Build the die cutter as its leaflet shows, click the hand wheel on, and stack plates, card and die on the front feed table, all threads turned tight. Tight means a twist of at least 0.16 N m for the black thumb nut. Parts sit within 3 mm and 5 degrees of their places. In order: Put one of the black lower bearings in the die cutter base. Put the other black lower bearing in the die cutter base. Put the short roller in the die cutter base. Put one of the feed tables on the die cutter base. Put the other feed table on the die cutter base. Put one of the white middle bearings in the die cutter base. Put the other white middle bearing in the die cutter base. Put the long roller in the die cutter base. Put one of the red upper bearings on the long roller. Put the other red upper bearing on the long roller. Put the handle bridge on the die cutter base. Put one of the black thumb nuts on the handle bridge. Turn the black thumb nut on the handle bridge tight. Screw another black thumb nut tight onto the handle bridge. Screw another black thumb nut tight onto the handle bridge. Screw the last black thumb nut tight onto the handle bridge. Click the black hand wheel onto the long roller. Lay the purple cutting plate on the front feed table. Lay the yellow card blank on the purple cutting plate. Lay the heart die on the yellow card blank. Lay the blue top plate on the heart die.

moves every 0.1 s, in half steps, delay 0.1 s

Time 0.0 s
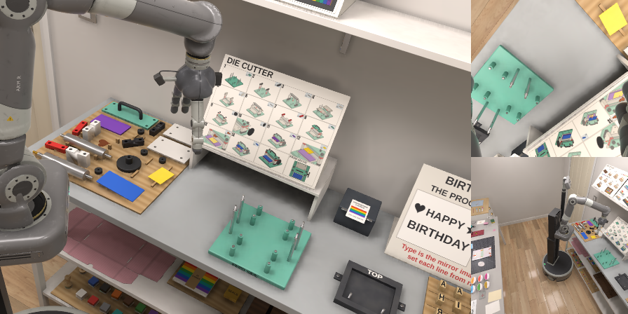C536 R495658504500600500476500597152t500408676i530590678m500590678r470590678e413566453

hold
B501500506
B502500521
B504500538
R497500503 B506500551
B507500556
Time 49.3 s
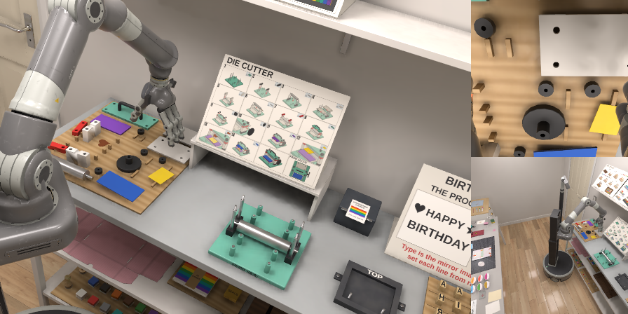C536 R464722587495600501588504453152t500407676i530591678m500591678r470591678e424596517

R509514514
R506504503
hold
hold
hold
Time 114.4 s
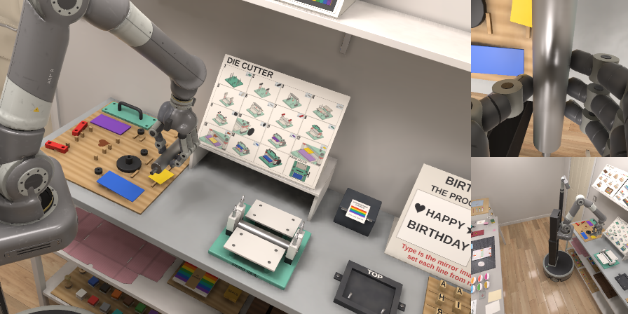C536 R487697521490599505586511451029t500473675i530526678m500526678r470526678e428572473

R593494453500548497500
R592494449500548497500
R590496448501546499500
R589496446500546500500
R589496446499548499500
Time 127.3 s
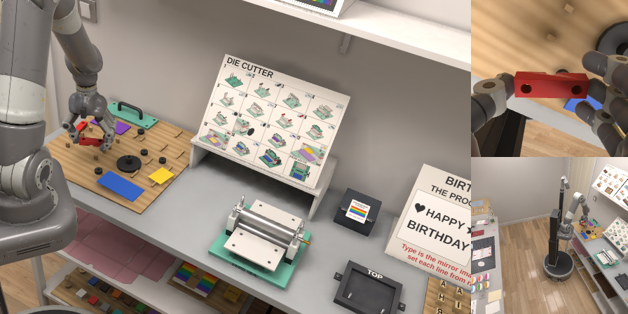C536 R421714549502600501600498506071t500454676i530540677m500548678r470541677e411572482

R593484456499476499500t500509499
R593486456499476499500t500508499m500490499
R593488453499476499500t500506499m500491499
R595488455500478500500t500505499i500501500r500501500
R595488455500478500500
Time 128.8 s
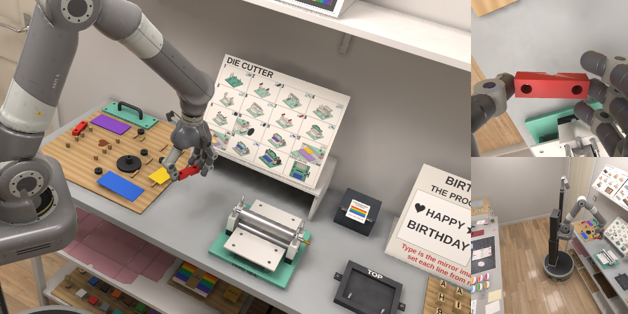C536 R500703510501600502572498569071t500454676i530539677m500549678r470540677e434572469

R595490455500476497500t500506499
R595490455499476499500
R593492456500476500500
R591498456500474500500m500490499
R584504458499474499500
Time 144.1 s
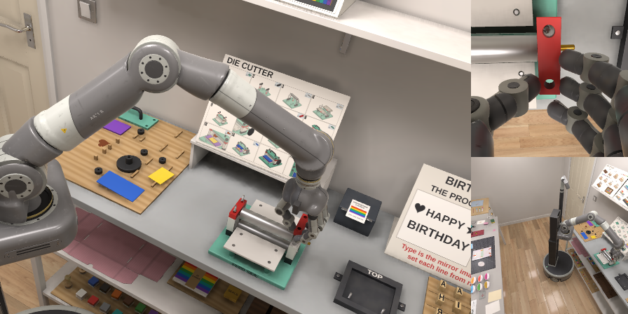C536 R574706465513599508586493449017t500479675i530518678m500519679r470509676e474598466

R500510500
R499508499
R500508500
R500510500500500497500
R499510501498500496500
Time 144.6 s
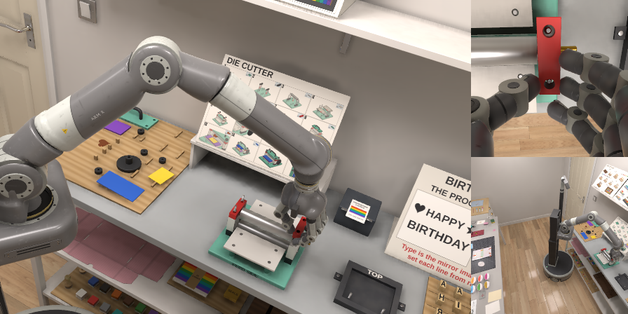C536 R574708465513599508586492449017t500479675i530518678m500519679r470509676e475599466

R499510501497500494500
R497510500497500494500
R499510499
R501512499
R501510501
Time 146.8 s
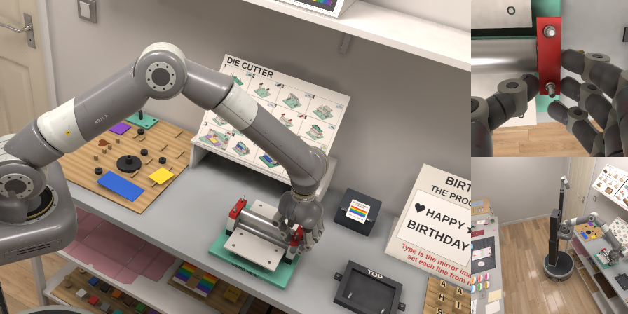C536 R574716465513599508586493449020t500477676i530520678m500521679r470510676e477602467

Rt500493500i500507500m500506500r500513502
Rt500495500r500513502
Rt500497500m500502499
hold
R500496500r500503501
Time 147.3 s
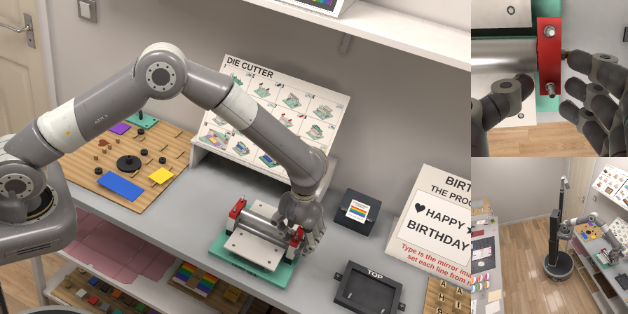C536 R574717465513599508586493449032t500471676i530526678m500526678r470524677e477602467

R500482500
R499464501t500502500i500497500m500498500r500499500
R492440509500494500500t500503499i500498499
R481426518499486501500t500502500i500498500r500498500
R452444542497478500500t500504499i500498499r500498499
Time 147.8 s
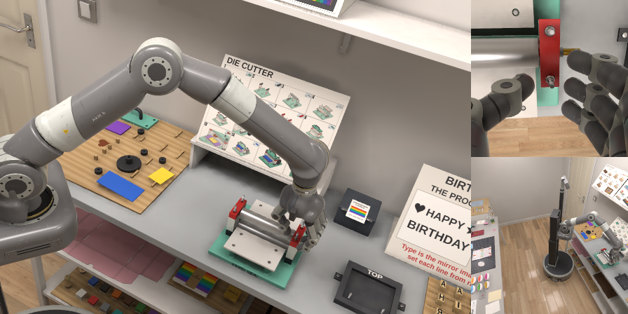C536 R573706466513599508588492452028t500473675i530525678m500525678r470525678e472596466

R424472566496472499500t500501500i500499500r500499500
R410488581496472499500t500503500i500498500m500498500r500498500
R410496581497474500500t500499500i500501500m500501500r500501500
R412500579497476500500t500499500i500500501m500500501
R412500579497476500500i500501500r500501500
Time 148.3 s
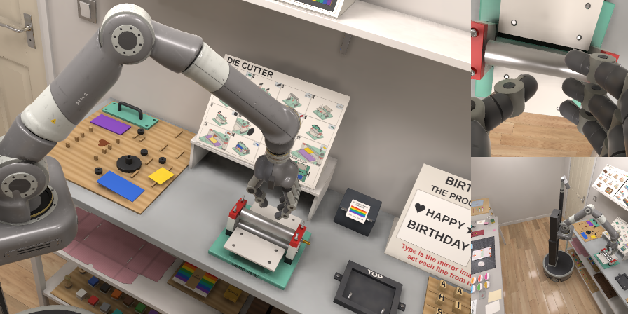C536 R551700485513599508596489476026t500475675i530524678m500524678r470524678e454583471

R410500581497476500500
R412500579497476500500t500500501
R412500579499476499500m500500499
R410500581499476499500
R410500581499476499500
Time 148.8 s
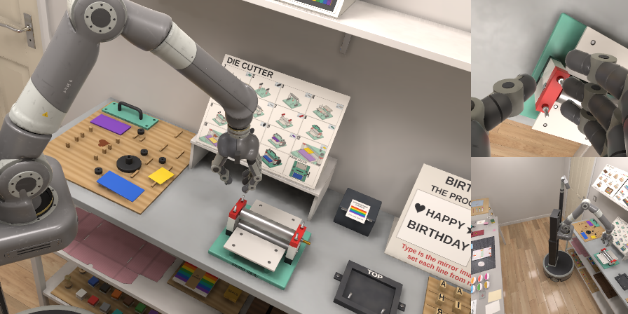C536 R527700508513599509599487499027t500474676i530524678m500524678r470524678e439576474

R412500579499476499500
R412500579499476499500
R413500580499474499500
R418500585499476499500
R422502589499476499500
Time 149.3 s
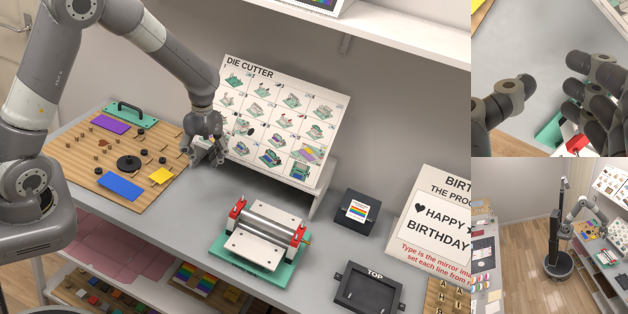C536 R502700531513599510596485523027t500474676i530524678m500524678r470524678e429573477

R425504591499476499500
R428504594499476499500
R434504597500476497500
R437506600500476497500
R439506602500476497500e489520550
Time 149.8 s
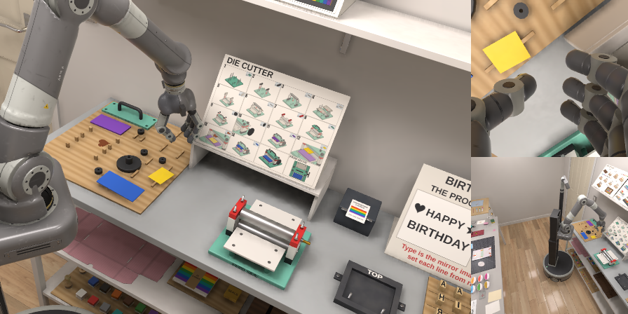C536 R482701558513598512588483545027t500474676i530524678m500524678r470524678e426576487

R439506602501476499500e489522553
R439506602501474499500
R439508599501474496500
R436514597501476496500
R432516595503476497500
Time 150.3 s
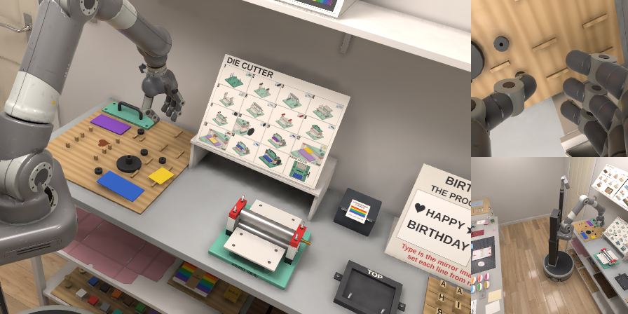C536 R466704587513598514574481565027t500474676i530524678m500524678r470524678e423584502

R431520594503476497500
R429524590503476497500
R425528589503476497500
R425530586503476497500
R428530583503476497500
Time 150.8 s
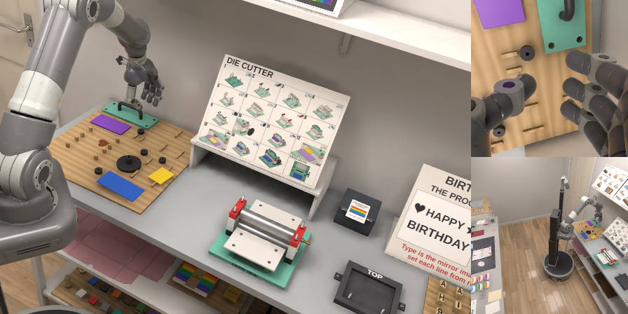C536 R446710613511598517557479580027t500474676i530524678m500524678r470524678e419596518

R436528574503478497500
R451522555504484498500
R468512533503490500500
R486504515
hold
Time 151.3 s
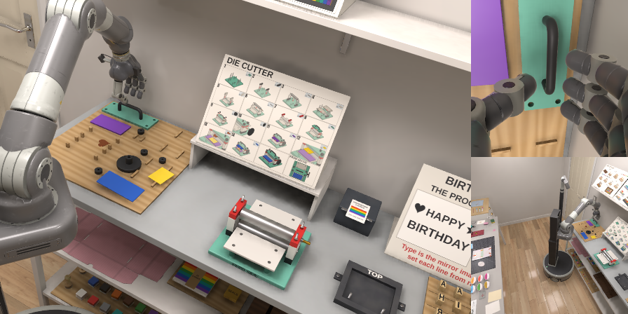C536 R432716629510598520543478587027t500474676i530524678m500524678r470524678e415605527

hold
hold
R504512501501498499500
R506528505
R506542508
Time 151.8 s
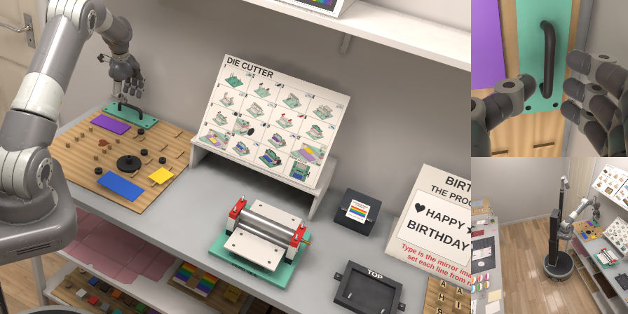C536 R432718629510597521543477588027t500474676i530524678m500524678r470524678e416607528

R506546508
R506538505
R503524506t500505499i500497500m500497500r500497500
R501512501i500496500m500496500r500496500
R500504500t500505500i500496500m500496500r500496500
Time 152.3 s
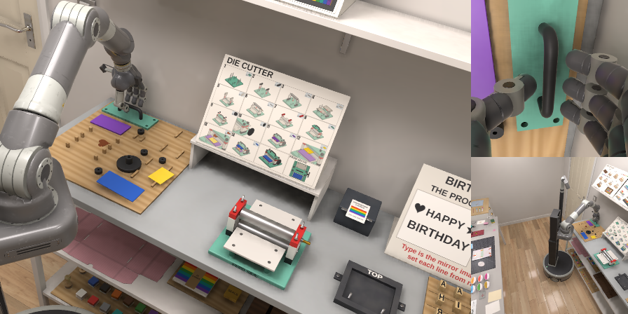C536 R433728631510597521543477587022t500477676i530522678m500522678r470522678e417612531

Rt500504500i500496500m500496500r500496500
Rt500504500i500496500m500496500r500496500
Rt500505500i500496500m500496500r500496500
Ri500496500m500496500r500496500
Rt500499500i500496500m500496500r500496500
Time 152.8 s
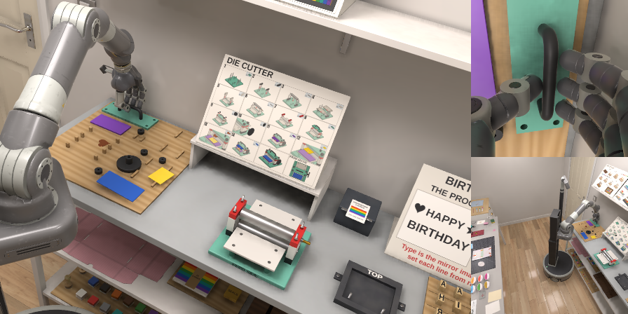C536 R433728631510597521543477587012t500481676i530517678m500517678r470517678e417612531

Ri500496500m500496500r500496500
Rt500505498i500499499m500499499r500499499
Rt500515494i500495498m500495498r500495498
R500498497t500524490i500491496m500491496r500491496
R503484497t500524489i500489496m500489496r500489496
R507466493
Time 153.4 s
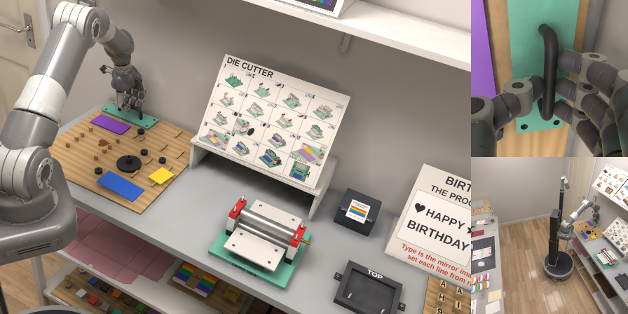C536 R434728631510597521543477587008t500484675i530516678m500516678r470516678e417612531

R525444471i500488495m500488495r500488495
R544430445t500521490
R557426433
R559426432
R556430432
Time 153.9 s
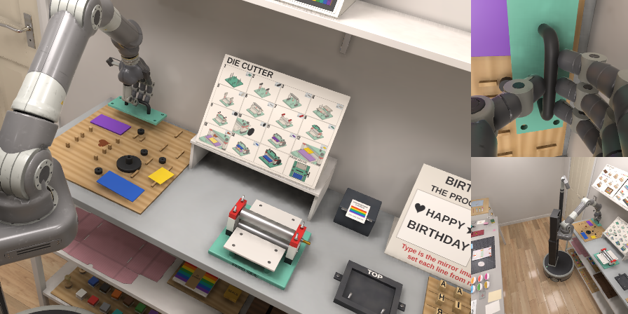C536 R445711617511597521542476587008t500484675i530516678m500516678r470515678e421595517

R553430429
R553434423
R550438418
R547446412
R544450407
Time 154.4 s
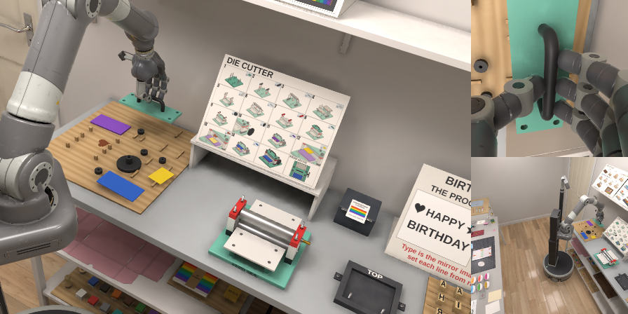C536 R459694595510597522542476587008t500484675i530516678m500515678r470515678e424581497

R538458401
R534462400
R531466397
R531470397
R532472396
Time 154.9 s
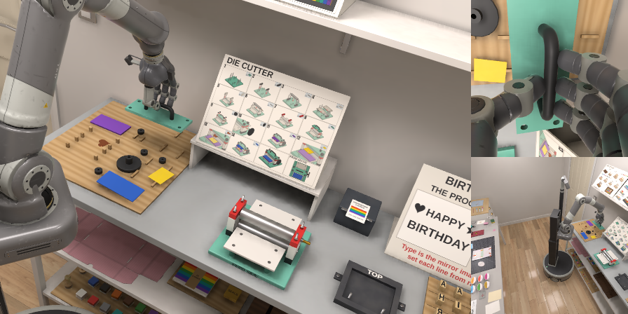C536 R468685567511597522542476587008t500484675i530516678m500515678r470515678e420570475

R536472397499502501500
R547474401
R557476408
R570482414
R580486424
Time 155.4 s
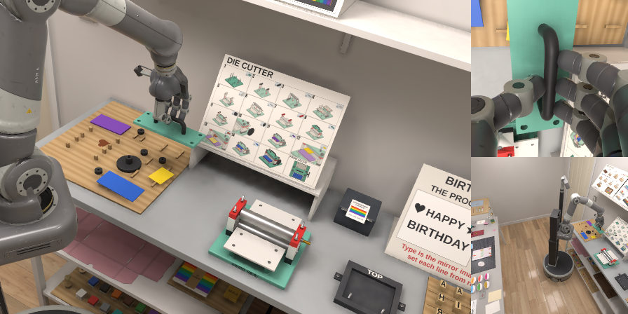C536 R482679540510597522543476587008t500484675i530516678m500515678r470515678e415567461

R589490435
R597494443
R599498447
R599498450
R597498449
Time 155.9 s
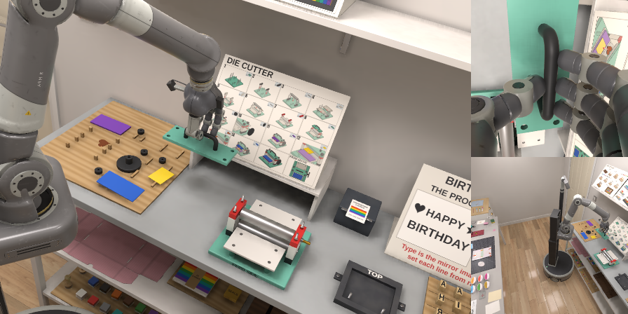C536 R508678524510597521543477587008t500484675i530516678m500515678r470515678e425569463

R597502446
R593508442
R589514438
R583522432500502497500
R578528428
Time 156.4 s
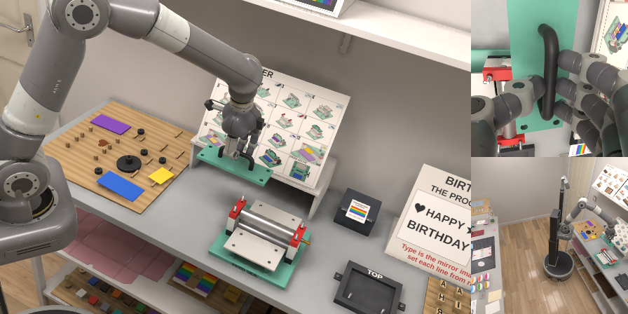C536 R534682507510597521543477587008t500484675i530516678m500515678r470515678e441574465

R573532426
R568536424e555528497
R563538425
R559536429
R544526445
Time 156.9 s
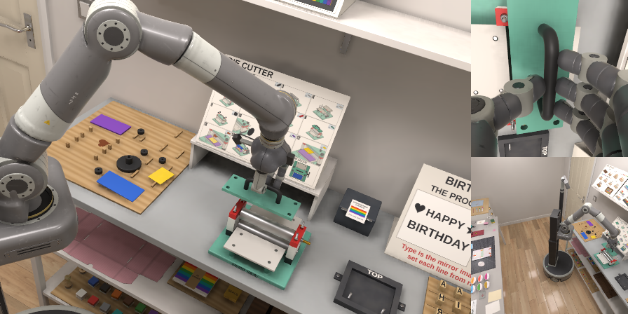C536 R553693486510597521544477587008t500484675i530516678m500515678r470515678e457583463

R527516465
R511504486
hold
R499496501
hold
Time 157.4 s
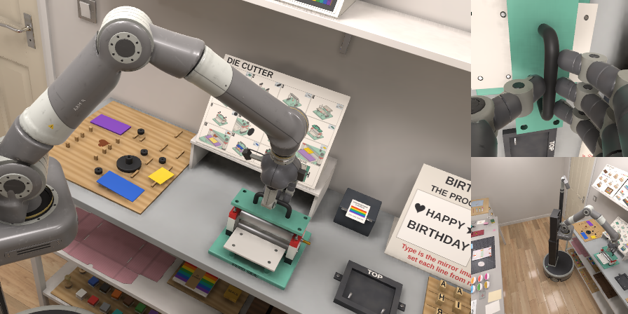C536 R556695482511597521544476587008t500484675i530516678m500515678r470515678e460585461

hold
hold
hold
R497496500
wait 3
R500498500
R499502499501500501500
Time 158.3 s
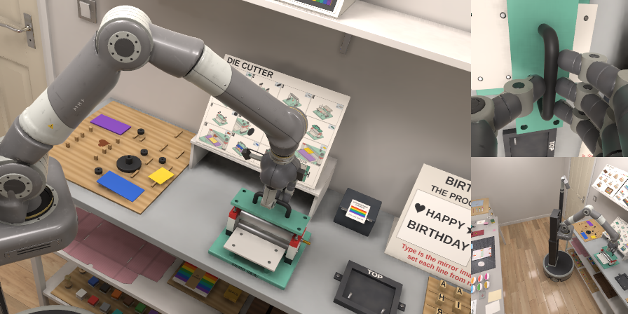C536 R556695482511597521544477587008t500484675i530516678m500515678r470515678e460585461

R499506499
R501508499
R500508500
R499508499
R499508499
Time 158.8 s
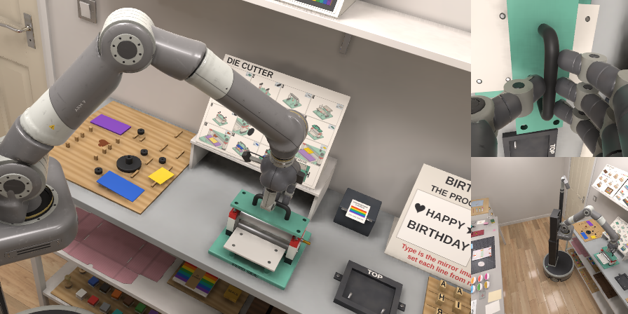C536 R556698482510597521544476587008t500484675i530516678m500515678r470515678e461586461

R499506499
R500506500t500520491m500487495
R500506500
R499508499
R499508499
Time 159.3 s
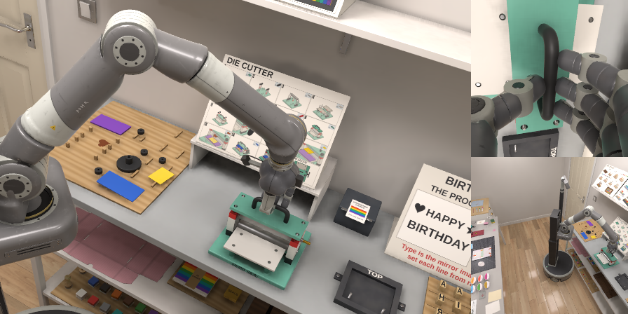C536 R556701482510597521544476587008t500484675i530515678m500515678r470515678e462586461

R500508500
R500508500
R499504499
R499500499
hold
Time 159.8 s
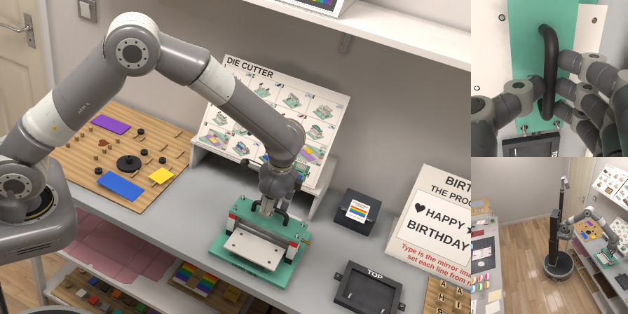C536 R556703482510597521544476587008t500484675i530515678m500515678r470515677e463587461

hold
R499500501t500510496i500494498m500494498r500494498
Rt500501500i500499500m500499500r500499500
Rt500498500i500502500m500502500r500502500
Rt500498500i500503500m500503500r500503500
R499502499t500497500i500504500m500504500r500504500
Rt500495500i500505500m500504500r500505500
R500500500t500495500i500503500r500503500
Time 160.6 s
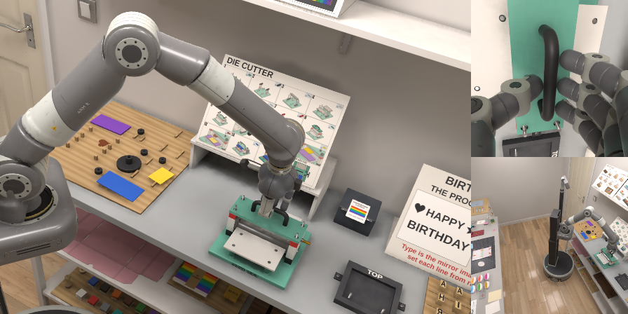C536 R556703482510597521544476587016t500480676i530520678m500520678r470520678e463587461

Ri500502500m500502500r500502500
hold
Rm500501500
R500492500
R500480500
R496464504
